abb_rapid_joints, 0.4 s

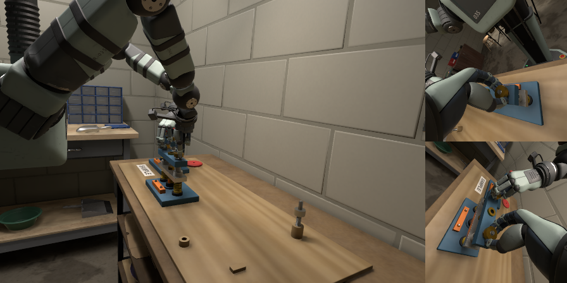R joints 144 30 34 122 11 -14 -64, 429 -69 162, 0 0 -100, 38 92 0, 20, tips 11 23 104, 19 57 105, 4 54 104, -9 35 49. L joints 134 13 31 94 -3 -67 -117, 429 62 161, 1 0 -100, 75 66 1, 22, tips 13 -22 104, 20 -57 105, 5 -56 105, -8 -35 48. Torso joints 738. Base. Camera 146 -787 353, 47 86 -19, 88 -47 6
T_ROB_R: MoveAbsJ [144.1,29.8,34.1,122.4,10.8,-14.4,-64.2], vmax, fine, tool0;
T_ROB_R: g_MoveTo 20.1;
T_ROB_R: Set_thumb [11.1,23.1,104.2];
T_ROB_R: Set_index [19.3,57.4,105.1];
T_ROB_R: Set_middle [4.4,54.3,104.3];
T_ROB_R: Set_ring [-8.9,35.0,48.6];
T_ROB_L: MoveAbsJ [133.5,13.1,30.6,93.7,-3.3,-66.7,-117.0], vmax, fine, tool0;
T_ROB_L: g_MoveTo 21.8;
T_ROB_L: Set_thumb [12.8,-22.0,104.3];
T_ROB_L: Set_index [19.5,-57.1,105.2];
T_ROB_L: Set_middle [5.2,-55.7,104.9];
T_ROB_L: Set_ring [-8.1,-34.6,48.2];
Set_torso [738.0];
Set_base [0.0,0.0,0.0];

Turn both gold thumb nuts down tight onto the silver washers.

T_ROB_R: MoveAbsJ [147.3,17.9,46.1,132.7,38.2,9.4,-2.9], vmax, fine, tool0;
T_ROB_R: g_MoveTo 5.4;
T_ROB_R: Set_thumb [12.3,27.6,103.2];
T_ROB_R: Set_index [19.3,55.4,104.6];
T_ROB_R: Set_middle [4.4,52.8,104.2];
T_ROB_R: Set_ring [-8.9,35.5,47.5];
T_ROB_L: MoveAbsJ [133.3,-5.7,20.3,82.5,-16.4,-86.3,-143.9], vmax, fine, tool0;
T_ROB_L: g_MoveTo 6.9;
T_ROB_L: Set_thumb [13.0,-25.7,103.2];
T_ROB_L: Set_index [19.1,-54.8,104.6];
T_ROB_L: Set_middle [5.2,-54.5,104.3];
T_ROB_L: Set_ring [-8.1,-34.5,48.3];
Set_base [0.0,0.1,0.0];
